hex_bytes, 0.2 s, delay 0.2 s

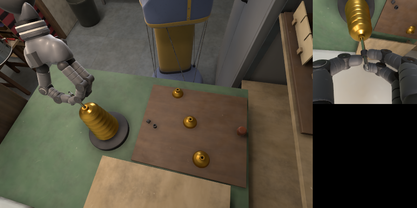R -273 395 233, 14 86 -48, 99 -17 0, 4, tips 0 -16 159, 15 13 160, -15 8 159. Base. Camera 1624, -9 88 47, 99 10 0

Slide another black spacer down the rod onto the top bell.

8407E886E800800800FFF80080080080081780E800800800800800800
